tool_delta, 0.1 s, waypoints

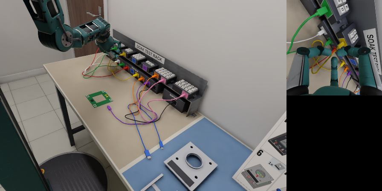R -115 441 969, 51 74 44, 85 -33 -42, 17, tips 0 -17 137, 14 8 137, -14 8 137. Base. Camera 554, 6 60 80, 100 -9 0

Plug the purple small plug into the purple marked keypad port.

R494497472499500499501t500500499i500500500m500500500 B500500500
